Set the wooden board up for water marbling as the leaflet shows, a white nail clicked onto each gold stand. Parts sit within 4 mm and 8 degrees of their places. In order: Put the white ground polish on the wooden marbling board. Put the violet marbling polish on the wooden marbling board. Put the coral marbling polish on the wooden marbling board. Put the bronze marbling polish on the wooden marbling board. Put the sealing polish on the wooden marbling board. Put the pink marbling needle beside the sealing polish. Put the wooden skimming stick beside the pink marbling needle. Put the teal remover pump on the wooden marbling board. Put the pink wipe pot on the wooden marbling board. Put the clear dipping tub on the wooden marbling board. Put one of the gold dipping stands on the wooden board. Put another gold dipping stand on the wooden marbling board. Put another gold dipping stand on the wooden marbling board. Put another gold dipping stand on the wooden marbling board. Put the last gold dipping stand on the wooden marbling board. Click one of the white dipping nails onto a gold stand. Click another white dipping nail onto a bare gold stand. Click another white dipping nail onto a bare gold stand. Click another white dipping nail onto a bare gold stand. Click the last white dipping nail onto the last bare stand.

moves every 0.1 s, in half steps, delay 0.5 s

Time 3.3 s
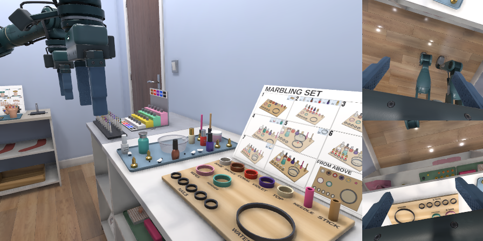C513 R459519349499600500448499586110e470474275 L413520421501600500552499415110e344478450

hold
B501501500
B503504501
B506508503
B510512504
B513517505
B516521506
B519524507
B521527508
B523530509
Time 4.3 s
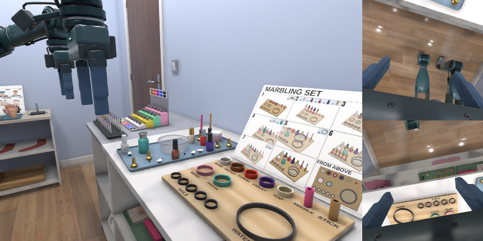C513 R459519351499600500448499585110e470474278 L413520423501600500552499415110e344478452

B525532510
B527534510
B528536511
B529537511
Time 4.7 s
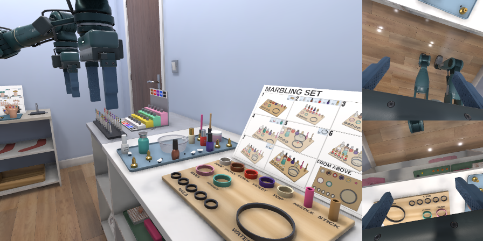C513 R460518364499600500446499584110e472474290 L412520434501600500554499416110e343478462

B530539512
B531539512
B530539512
B530538511
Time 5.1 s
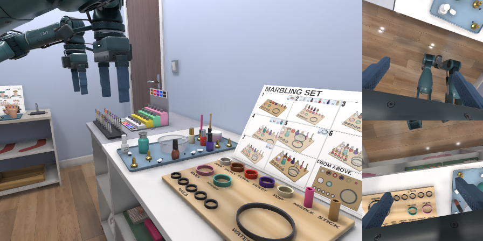C513 R460519384499600500444499583110e475474311 L411520453501600500556499417110e341478479

B529537511
B527535511
B526534510
B525533510
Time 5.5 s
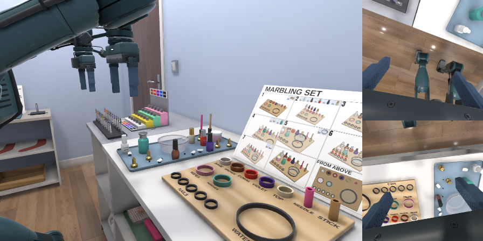C513 R460519409499600500441500581110e478474336 L408520476501600500559499419110e338478499

B523530509
B521527508
B518523507
B515519506
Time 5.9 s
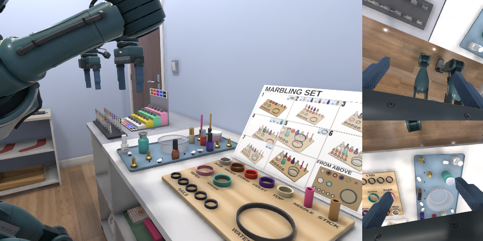C513 R460519432499600500438500579110e479474360 L405520498501600500562499421110e334478519

B513515505
B510512504
B506508502
B503504501
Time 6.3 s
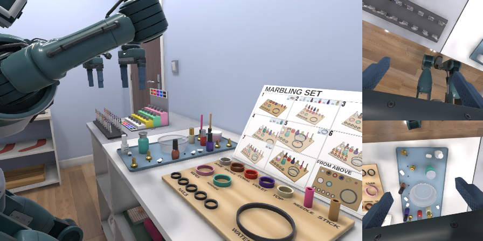C513 R458519451499600500436500577110e480474380 L402520516501600500564499423110e330478535

hold
hold
hold
hold
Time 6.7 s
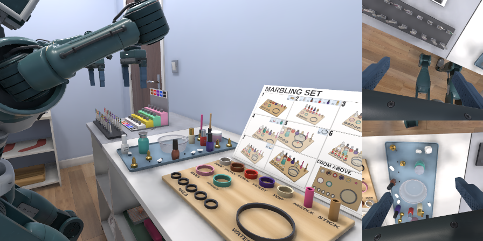C513 R457519462499600500435500576110e480474391 L400520525501600500565499424110e328478543

R495508498497512504460
R486520496495526507460
R481544494494536510460
R478564493494544510460
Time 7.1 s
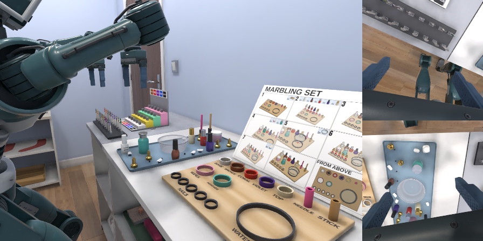C513 R457519463499600500435499576110e480474392 L400520526501600500565499424110e328478544

R477574494493548513460
R476574497494548514461e509524495
R475576495497548515500
R475574495499548514500
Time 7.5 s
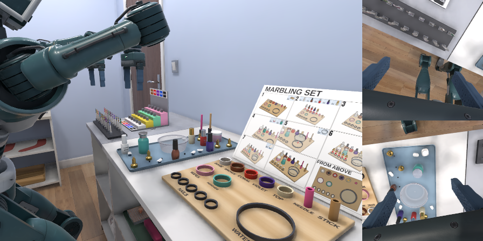C513 R455522463495600498445499584092e480475392 L400520526501600500565499424110e328478544

R476576497500550516500
R477574499501548515500
R481570499502540512500
R486560499503530510500
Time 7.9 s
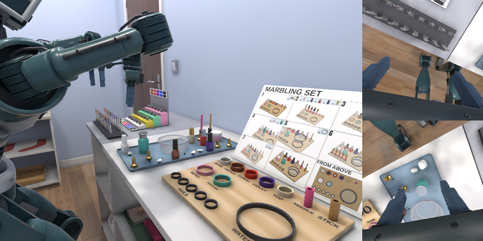C513 R450537462485599496478500597056e482480392 L400520526501600500565499424110e328478544

R491536500501516506500
hold
hold
hold
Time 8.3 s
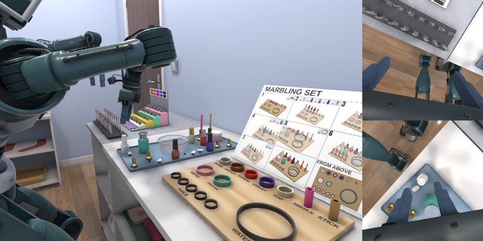C513 R445554461474596503513500599040e485489389 L400520526501600500565499424110e328478544

hold
hold
R499514498
R498530496e501504502
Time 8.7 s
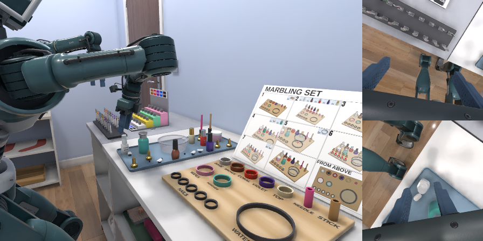C513 R443560461471595507523500597040e486493388 L400520526501600500565499424110e328478544

R496540497
R497540499
R499536498
R502528499
R500516500
hold
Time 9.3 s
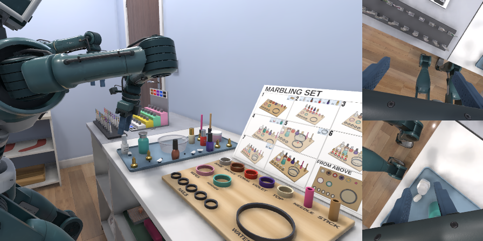C513 R443563460471595507523500597040e486494388 L400520526501600500565499424110e328478544

hold
hold
R500500500500502500460
hold
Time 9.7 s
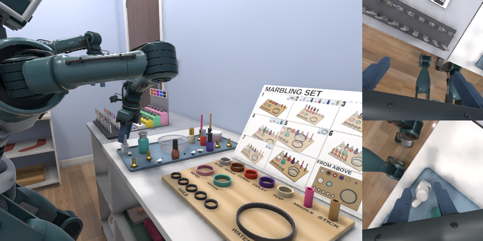C513 R443571460471595507523500597040e486497389 L400520526501600500565499424110e328478544

hold
hold
hold
hold
R500486500
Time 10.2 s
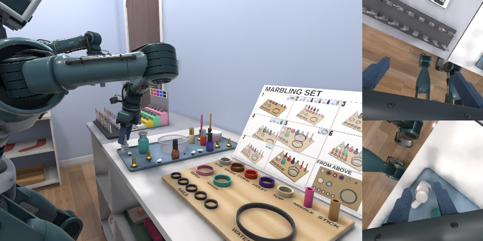C513 R443572460471595507523500597038e486498389 L400520526501600500565499424110e328478544

R502464499
R507436496501502497500
R515412494499506498500
R530400488500516500500
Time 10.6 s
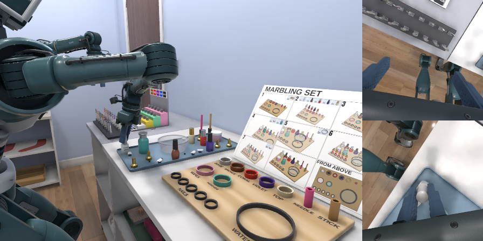C513 R443572460471595507524500597018e486498389 L400520526501600500565499424110e328478544

R551402482500526500500e491460441
R573416472500538500500e488470427
R593438466498548501500e486484423
R603462463498552501500
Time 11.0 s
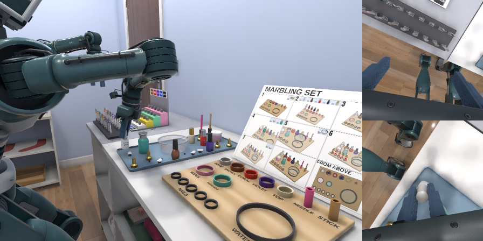C513 R443564460472596507524500597018e486494387 L400520526501600500565499424110e328478544

R609480462500554500500
R613496460500556500500
R613508460500556500500
R615518461499558498500
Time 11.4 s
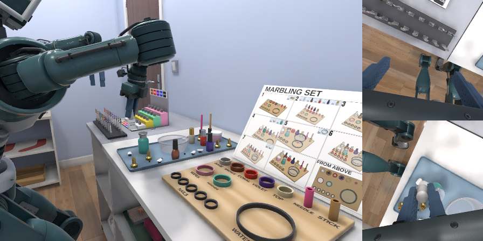C513 R454544456474596513542499591018e484487375 L400520526501600500565499424110e328478544

R611522461499556498500
R613522460500556500500e491508475
R616522458502558499500
R613524460501556497500
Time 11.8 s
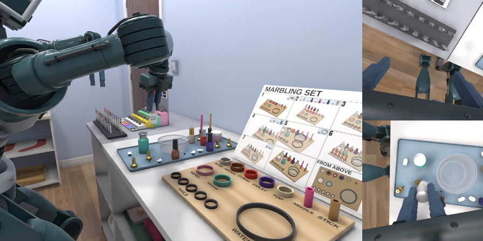C513 R477538448480595522574500567018e481489361 L400520526501600500565499424110e328478544

R613530460499558498500
R607538463500554500500
R597550466500548500500
R576556473499538498500
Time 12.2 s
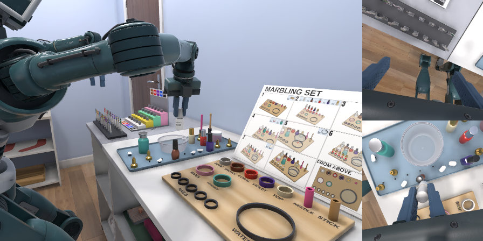C513 R502543439491596528595501530018e479492354 L400520526501600500565499424110e328478544

R548558483499524498500
R522544495499510498500
R507520501
R501504502
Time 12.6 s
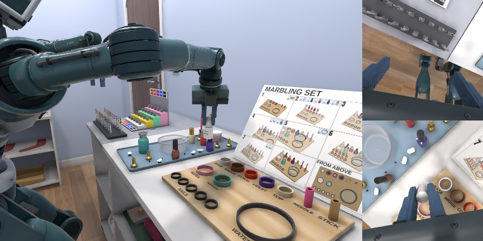C513 R526549430503596529599501488018e479495353 L400520526501600500565499424110e328478544

hold
hold
R500508500503500501500
R499514498e500496500
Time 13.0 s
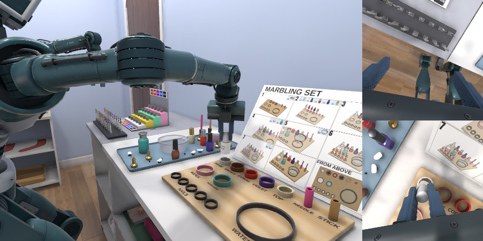C513 R537560425509596527595500469018e481498356 L400520526501600500565499424110e328478544

R499518498e500498500
R499518503
R498520501
R500520500
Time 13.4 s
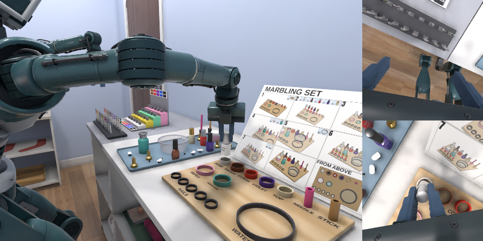C513 R538561425509596527595499469018e481498356 L400520526501600500565499424110e328478544

R500520500
R500518500
R500512500
hold
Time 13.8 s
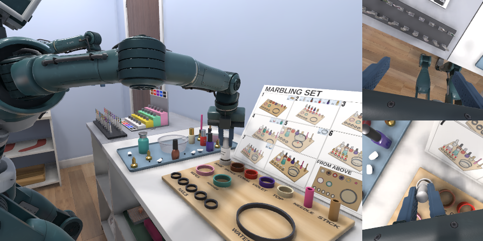C513 R537565425509596528595500469018e481498356 L400520526501600500565499424110e328478544

hold
R500504500500500500522
hold
hold
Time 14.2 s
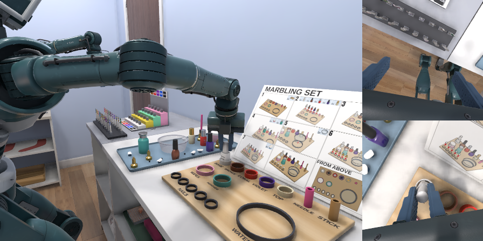C513 R537569425509595528595500469018e481499357 L400520526501600500565499424110e328478544

hold
hold
hold
R500496500
R500470500
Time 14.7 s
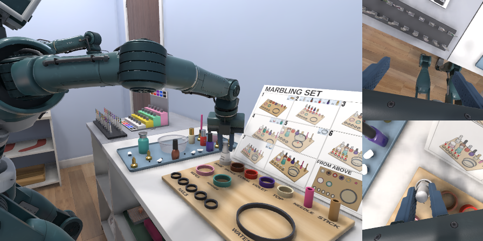C513 R537569425509595528595500469027e481500357 L400520526501600500565499424110e328478544

R498440505
R494426523500504500500
R489430547500508500500
R481458578498512501500
